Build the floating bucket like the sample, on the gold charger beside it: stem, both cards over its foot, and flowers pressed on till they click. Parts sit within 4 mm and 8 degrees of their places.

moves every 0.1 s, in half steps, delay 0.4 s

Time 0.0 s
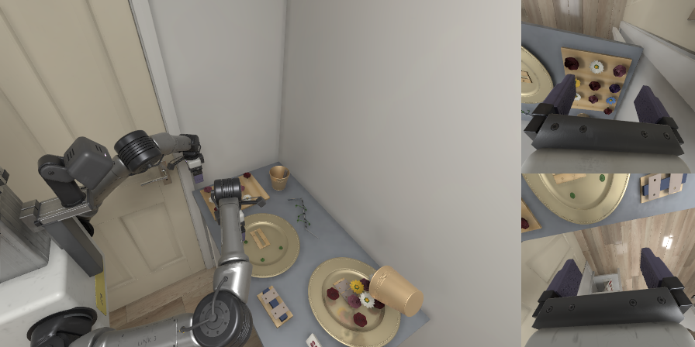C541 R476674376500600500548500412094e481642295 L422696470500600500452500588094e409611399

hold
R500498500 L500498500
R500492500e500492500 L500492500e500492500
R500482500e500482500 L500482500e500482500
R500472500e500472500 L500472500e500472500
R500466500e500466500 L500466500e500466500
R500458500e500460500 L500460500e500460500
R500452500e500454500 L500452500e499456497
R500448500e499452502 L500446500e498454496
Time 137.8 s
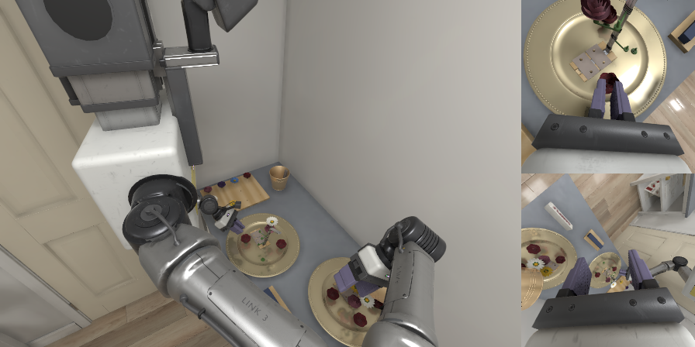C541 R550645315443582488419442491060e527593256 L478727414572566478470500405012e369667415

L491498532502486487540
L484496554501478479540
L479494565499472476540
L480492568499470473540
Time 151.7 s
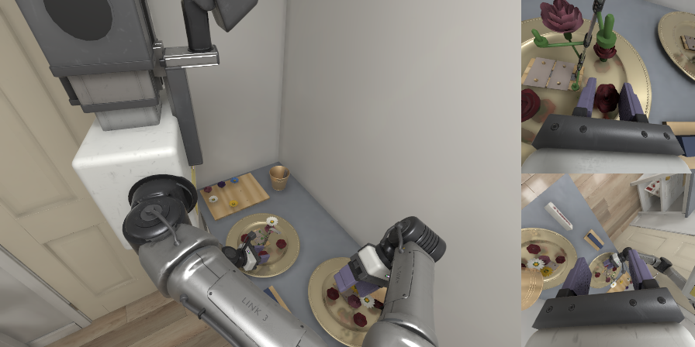C541 R550645315443582488419442491060e527593256 L504735390577547543549499413037e402683409

hold
L500500500500500500512
hold
hold
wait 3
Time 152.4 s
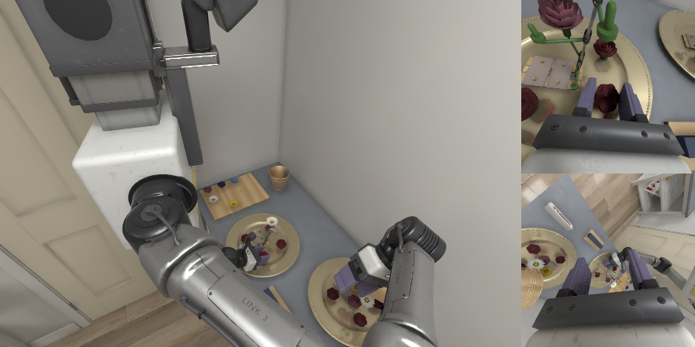C541 R550645315443582488419442491060e527593256 L504736390577547543549499413037e403683409

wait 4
L500498500
L500492500
L500482500
L498472499
L498466499
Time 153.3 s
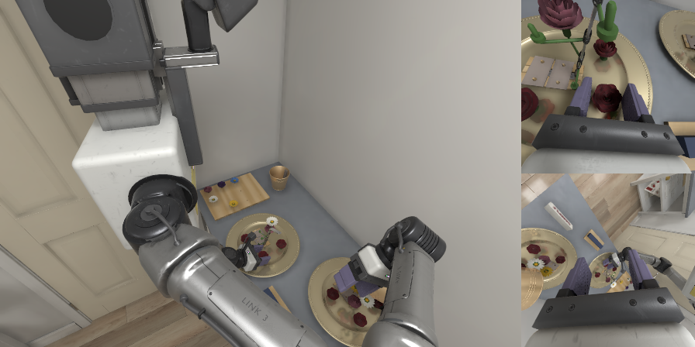C541 R550645315443582488419442491060e527593256 L504736390577547543549499413049e403683409

L498468499
L500474500500500500463
L501486498
hold
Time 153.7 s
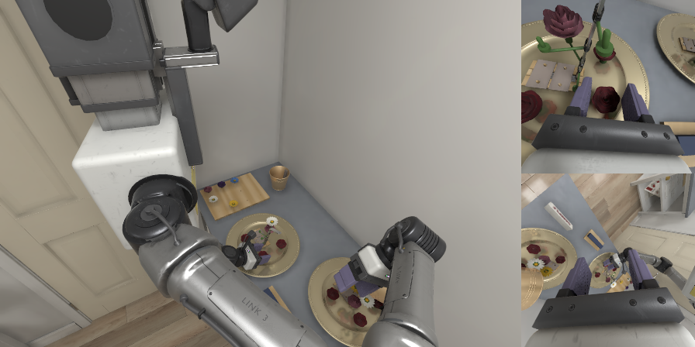C541 R550645315443582488419442491060e527593256 L504732390577547543549499413049e401683408

L498504499
L498506499
L500508500
L500510500
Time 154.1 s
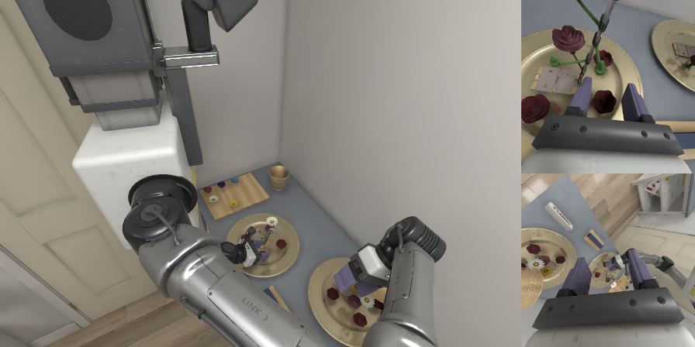C541 R550645315443582488419442491060e527593256 L503727390577547543549499413049e399682407

L500512500
L500512500
L500510500
L500512500
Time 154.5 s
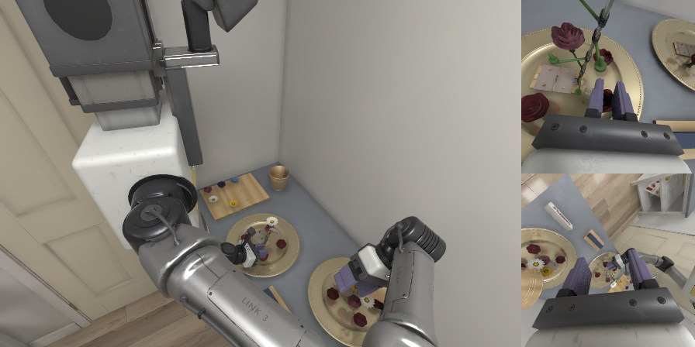C541 R550645315443582488419442491060e527593256 L503728390577547543549499413013e399682407

L498512499
hold
hold
L498510499
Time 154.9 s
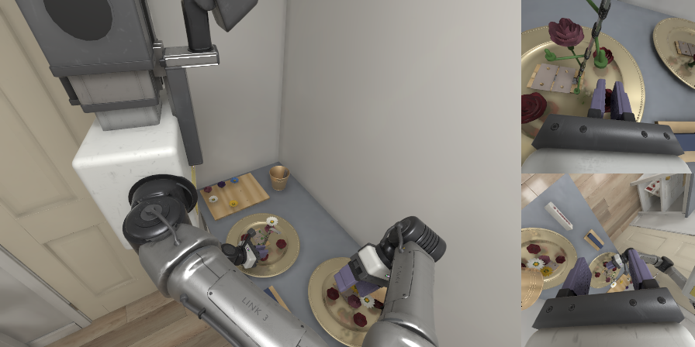C541 R550645315443582488419442491060e527593256 L504730390577547543549499413013e400682408

L497504498
L491498496
L484490492
L475482486e480494501
L469482485
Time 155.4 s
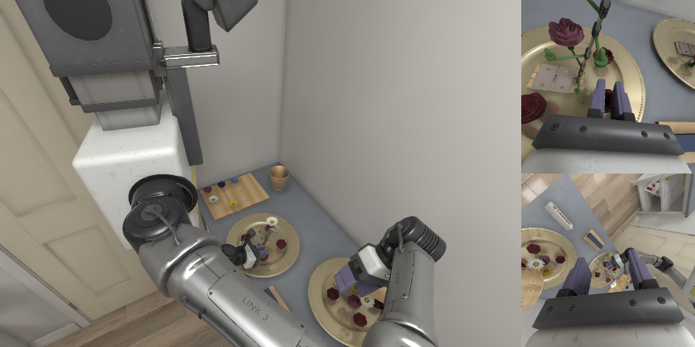C541 R550645315443582488419442491060e527593256 L504730390578546543549500413013e400682408

L466486497500496500500
L464488515499492502540
L461492541498484503540
L453494565497480505540
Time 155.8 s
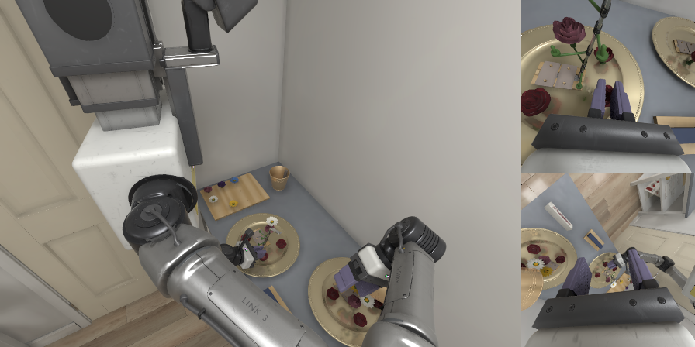C541 R550645315443582488419442491060e527594256 L501728388577547543549499413012e397681407

L445496584497476505540
L438496595499476504535
L437498597499476504500e450478537
L435500596498478503500
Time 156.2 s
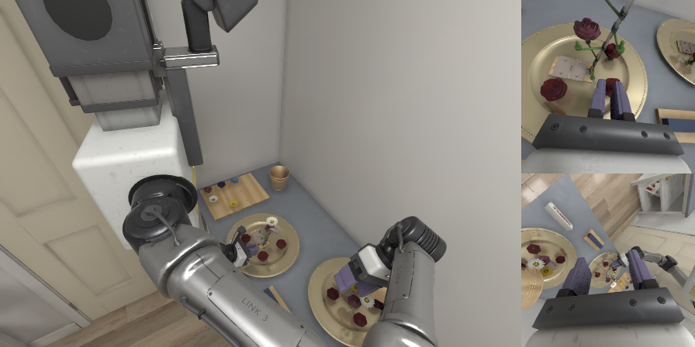C541 R550645315443582488419442491060e527594256 L493725391574549547554499416012e390679408

L437500597499478502500
L434500598501478503500
L435500596501476503500
L435500596502476501500
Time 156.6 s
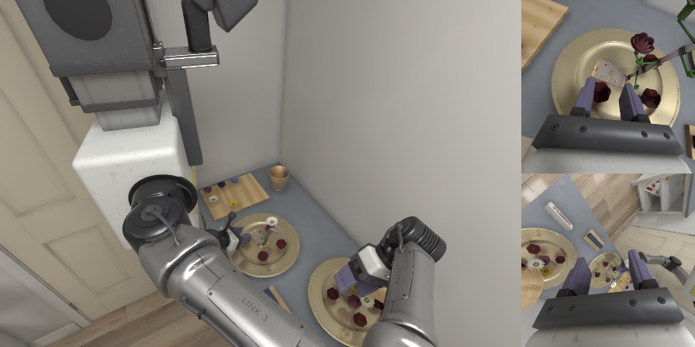C541 R550645315443582488419442491060e527593256 L481724410564552557567500426045e380674413

L437500597503476499500e463476538
L436500599504478498500
L438502598507478497500
L438500595507476497500
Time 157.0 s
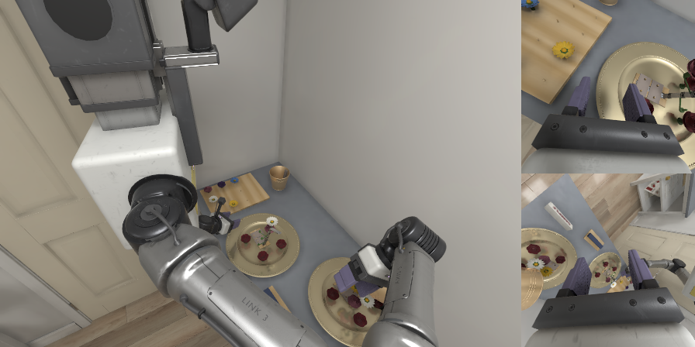C541 R550645315443582488419442491060e527593256 L467724430553554566578501437053e370669420

L438500595507476497500
L436500599509476497500e480478530
L436502599509476497500e484482532
L438504595508478495500e486484529
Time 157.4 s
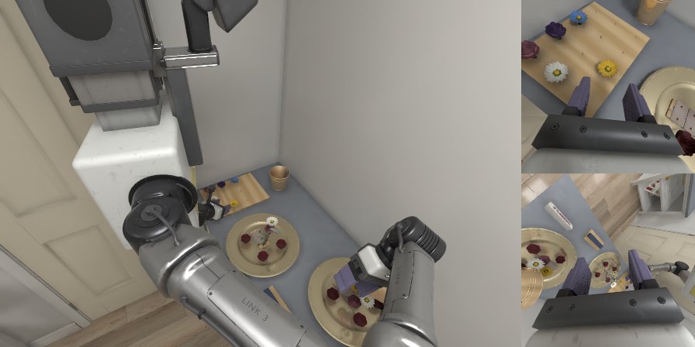C541 R550645315443582488419442491060e527594256 L454725450542551575587501451053e363663428

L445506588507480497500e490486527
L451508578507484497500
L466510559504490498500
L479508536503494499500
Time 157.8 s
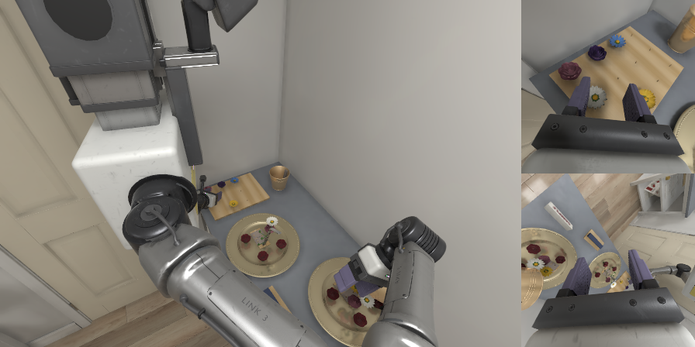C541 R550645315443582488419442491060e527594256 L440725470530546584594501466053e358659434

L492504516
L498502503
hold
hold
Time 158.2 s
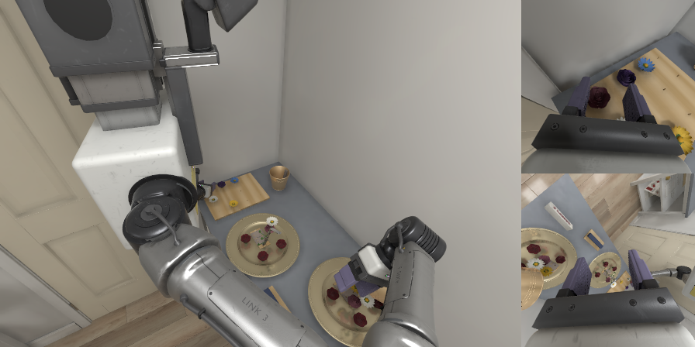C541 R550645315443582488419442491060e527593256 L430726487521541589597500477053e357657439

L500506500
L500514500
L500524500
L501530498
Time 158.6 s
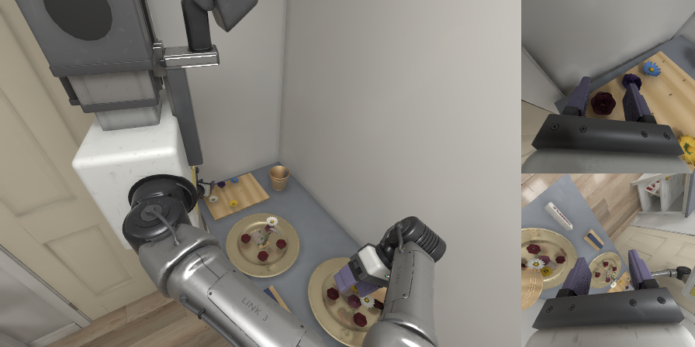C541 R550645315443582488419442491060e527593256 L429727489520541589598500478053e357657440

L500532500
L500528500
L498520499
L501510498
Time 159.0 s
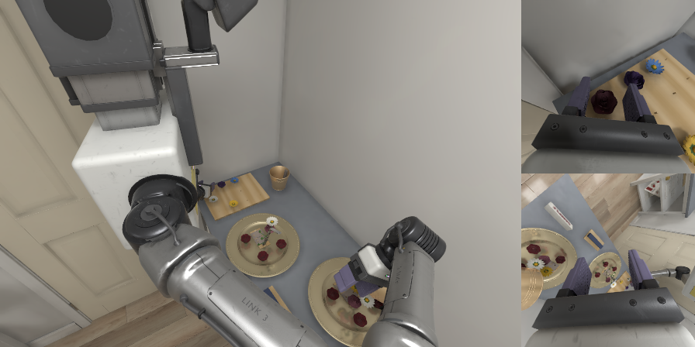C541 R550645315443582488419442491060e527593256 L429730489520541589598500478053e358658439

L500504500
hold
hold
hold
